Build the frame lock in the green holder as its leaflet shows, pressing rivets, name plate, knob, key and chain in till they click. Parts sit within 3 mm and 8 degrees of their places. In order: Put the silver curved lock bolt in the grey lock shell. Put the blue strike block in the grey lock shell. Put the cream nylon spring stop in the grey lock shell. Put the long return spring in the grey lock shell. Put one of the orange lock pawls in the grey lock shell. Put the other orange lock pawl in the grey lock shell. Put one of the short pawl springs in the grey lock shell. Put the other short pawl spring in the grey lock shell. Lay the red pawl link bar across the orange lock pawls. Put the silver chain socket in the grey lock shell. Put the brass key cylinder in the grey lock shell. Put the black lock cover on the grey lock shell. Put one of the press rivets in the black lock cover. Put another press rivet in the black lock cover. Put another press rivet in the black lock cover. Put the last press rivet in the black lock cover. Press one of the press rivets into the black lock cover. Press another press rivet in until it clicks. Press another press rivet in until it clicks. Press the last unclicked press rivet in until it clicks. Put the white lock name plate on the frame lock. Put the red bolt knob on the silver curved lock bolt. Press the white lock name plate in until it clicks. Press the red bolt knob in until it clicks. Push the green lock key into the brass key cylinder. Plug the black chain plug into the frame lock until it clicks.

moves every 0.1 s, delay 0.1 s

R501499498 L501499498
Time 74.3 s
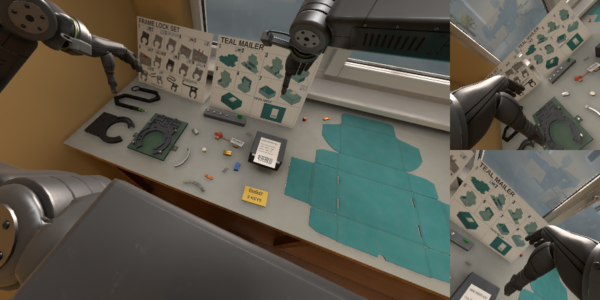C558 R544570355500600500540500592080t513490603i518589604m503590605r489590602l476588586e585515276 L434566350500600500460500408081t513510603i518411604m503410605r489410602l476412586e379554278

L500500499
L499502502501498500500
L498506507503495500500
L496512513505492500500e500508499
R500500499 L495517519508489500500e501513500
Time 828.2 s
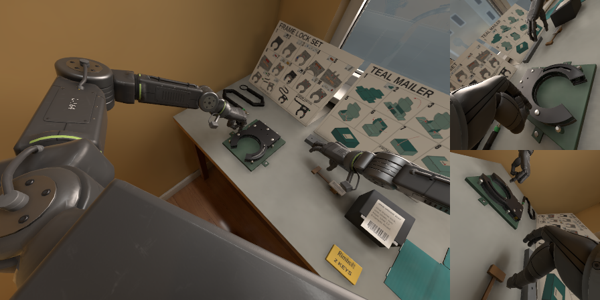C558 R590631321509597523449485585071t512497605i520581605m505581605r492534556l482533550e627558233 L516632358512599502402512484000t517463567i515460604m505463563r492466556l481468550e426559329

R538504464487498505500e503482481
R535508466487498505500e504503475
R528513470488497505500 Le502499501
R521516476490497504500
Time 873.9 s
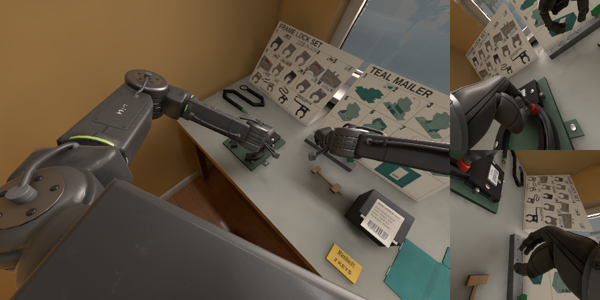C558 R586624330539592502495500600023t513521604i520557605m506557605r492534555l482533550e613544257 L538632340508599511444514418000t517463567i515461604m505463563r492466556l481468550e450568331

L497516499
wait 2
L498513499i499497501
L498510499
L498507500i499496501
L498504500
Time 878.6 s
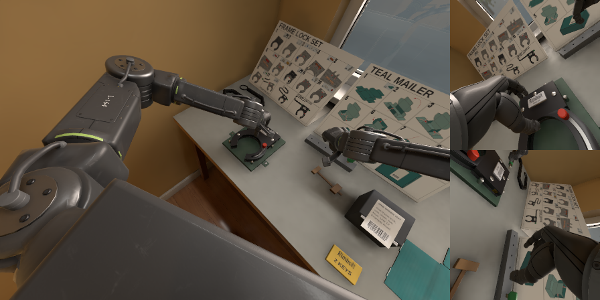C558 R597623331544589510479500598032t513508605i513569606m505537563r492534555l482533550e620546251 L536625356506600507441509420050t513491605i519429606m505427606r492466556l482468550e447561334

R535504493503479492500i500499500e513513469 L478506560498505502500t500497500i500505500m500505500
R536505492504479492500t501505499i501492499l500500499 L478507559498505502500t500501500i500501500m500501500
R535505492504480492500t500501500i500498500l500499500 L477507559498505501500t501488498i500506499m500505498r500500498l500499499
R532505492505481493500t500503500i500497500 L477507559499505501500t500499500i500501500m500502500r500500499
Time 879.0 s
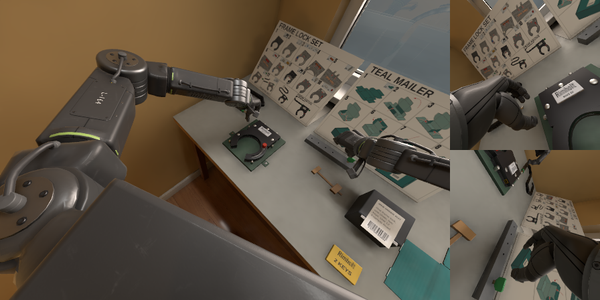C558 R609624330548584524456500590026t513512605i513565605m505537562r492534555l482533550e625549239 L529628375503600504435505424035t513485605i519438606m505436606r492466556l482468550e445558334

R529505493505483494500t499500500i500502500m500500501 L478508559499505501500t500493499i500504499m500505499
R524506494504486495500i500501500 L480511554499504501500t499504501i500498500m500499501r500500501
R519506495503488496500l500501500 L483515547499504502500l500500501
R514505496502491497500 L487519536500504501500
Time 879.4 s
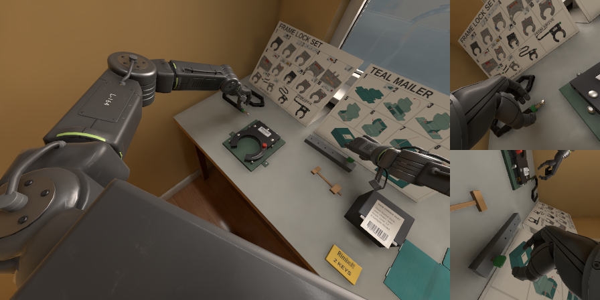C558 R619627328548579538439499579023t512514604i513564605m505537563r492534555l482532550e627550232 L522631395502600501431502428025t513479604i519441605m505440605r492466555l482467549e450561334

R509503497502494498500 L490522525500503501500t500502500
R505501498 L493520515500502501500
L496516507
L498510502
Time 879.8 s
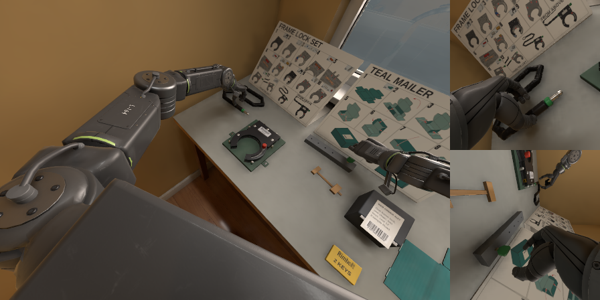C558 R623628327547577544432499573024t512514604i513565605m505537563r492534555l482533550e627551231 L518638406501600500428500430031t512483605i519439605m505439605r492466556l482467550e460570332

hold
hold
hold
hold
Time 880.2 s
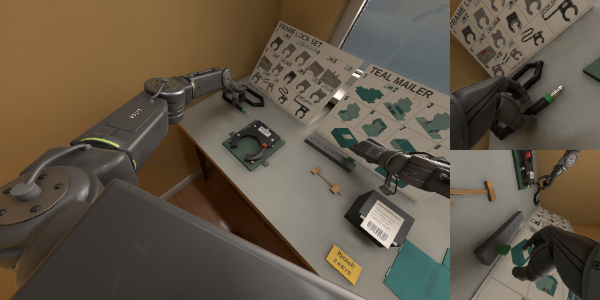C558 R623628327547577544432499573024t512514604i513565605m505537563r492534555l482533550e627551231 L518640407500600500428500431031t512483604i519439605m505439605r492466556l482467550e464573331

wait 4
L499498497
hold
L498498497
hold
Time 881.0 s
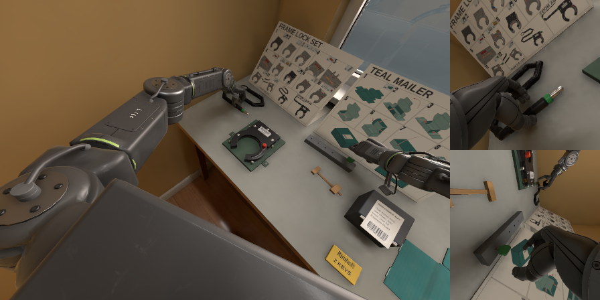C558 R623628327547577544432499573024t512514604i513565605m505537563r492534555l482533550e627551231 L518640407500600500428500431031t512483604i519439605m505439605r492466556l482467550e464572331

hold
hold
L499499498
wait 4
R497505498
R494511497500500499500
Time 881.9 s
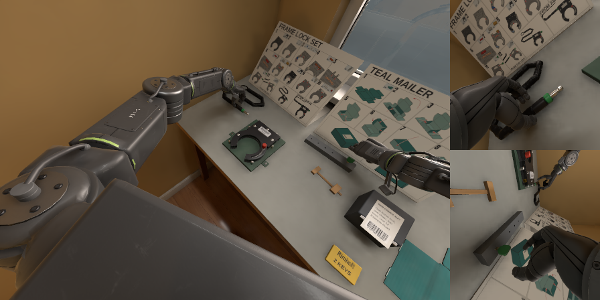C558 R623628327547577544432499573024t512514604i513565605m505537563r492534555l482533550e627551231 L518640407500600500428500431031t512483604i519439605m505439605r492466556l482467550e463572332

R492518495
R492521495
R494518496500499500500
R496513498
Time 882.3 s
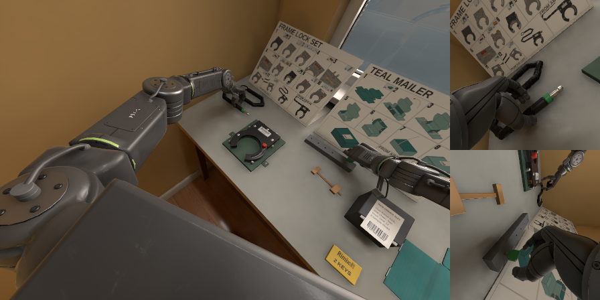C558 R621634326547577544432500573024t512514604i513565605m505537563r492534555l482533550e627556230 L518640407500600500428500431031t512483604i519439605m505439605r492466556l482467550e463572332

R498507499
hold
hold
hold
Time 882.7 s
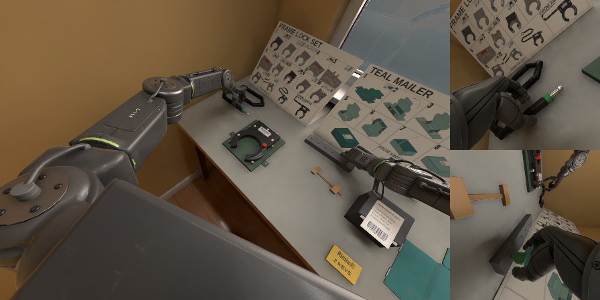C558 R620637326547577544431500573024t512514604i513565605m505537563r492534555l482533550e627559230 L518640407500600500428500431031t512483604i519439605m505439605r492466556l482467550e463572332

Rt501503500i500498500
Rt501505500i500496500
Rt500505500i500496500
Rt500504500i500496500
Rt500504500i500496500
Ri500496500
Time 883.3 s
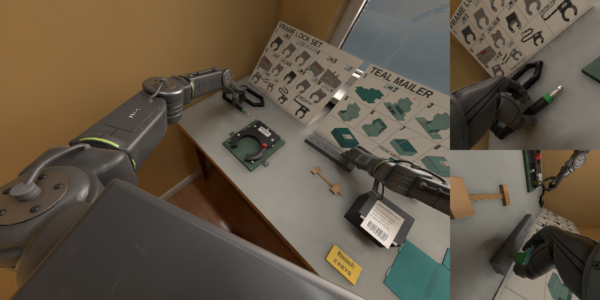C558 R621637326547577544431500573016t513519604i513560605m505537563r492534555l482533550e627559230 L518640407500600500428500431031t512483604i519439605m505439605r492466556l482467550e463572332

Rt500503500i500496500
Rt500504500i500496500
Ri500496500
Rt500499500i500499500
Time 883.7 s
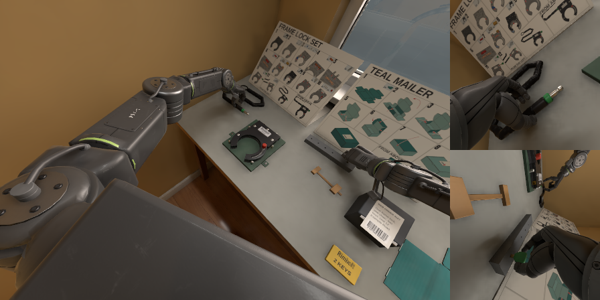C558 R621637326547577544431500573011t513523604i513556605m505537563r492534555l482533550e627559230 L518640407500600500428500431031t512483604i519439605m505439605r492466556l482467550e463572332

Rt500505499i500495499m500500499l501500499
Rt501511497i502489497m500500497r500500498l501500498
Rt501515495i502486495
Rt501514496m500500497r500500498l500500498
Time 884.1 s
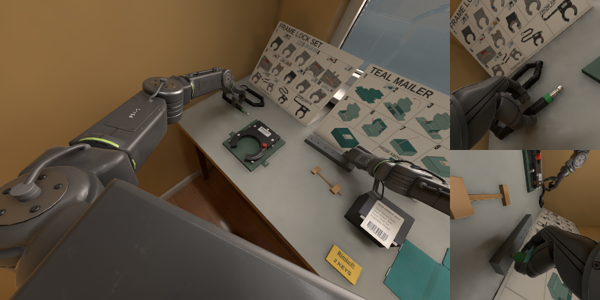C558 R621637326547577544431500573009t513524604i513555605m505537561r492534554l482533549e627559230 L518640407500600500428500431031t512483604i519439605m505439605r492466556l482467550e463572332

Rt501515496i502486496m500500497r500500498l500500498
Ri502486496r500500498
Rm500500497r500500498l501500498
Rr500500498
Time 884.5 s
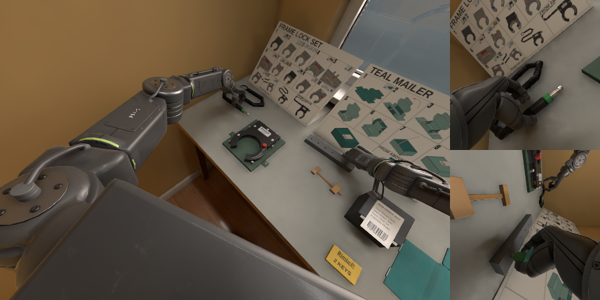C558 R620637326547577544431500573009t513524604i513555605m505537557r492534551l483533546e627559230 L518640407500600500428500431031t512483604i519439605m505439605r492466556l482467550e463572332

hold
R499496499m500500498r499500498l500500498
R499491499
R498482499499501500500
R496474500498503502500m500501498r500501498l500501499
R491471501496507505500
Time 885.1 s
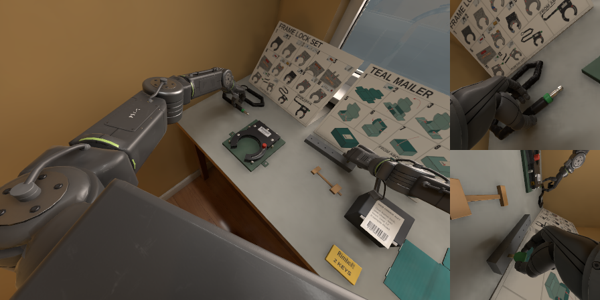C558 R620635326547577544431500573009t513524604i513555605m506537555r491534549l482533544e627557230 L518640407500600500428500431031t512483604i519439605m505439605r492466556l482467550e463572332

R485475502493511508500
R479482503491514511500e496481516
R476489503491516512500e496490515
R474495503491517513500e496498515
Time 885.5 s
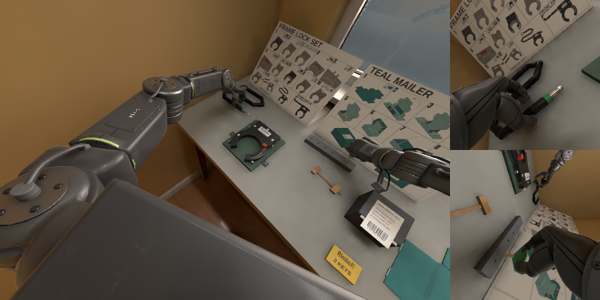C558 R616627326545583534440500580009t513524604i513555605m506538553r492535548l482534543e627548233 L518640407500600500428500431031t512483604i519439605m505439605r492466556l482467550e463572332

R473497502491517514500e495501518
R473498503492517514500e495499517
R473498503493516515500
R474499502494516515500
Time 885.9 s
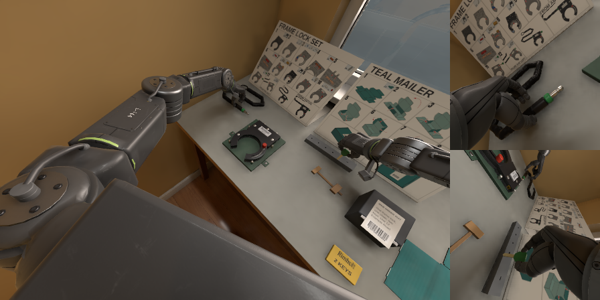C558 R608625327536592517457500590009t513524604i513555605m506538553r492535548l482534543e626547238 L518640407500600500428500431031t512483604i519439605m505439605r492466556l482467550e463572332

R474498502495516515500
R474499502496516515500
R474498502496517515500
R474499502497517516500
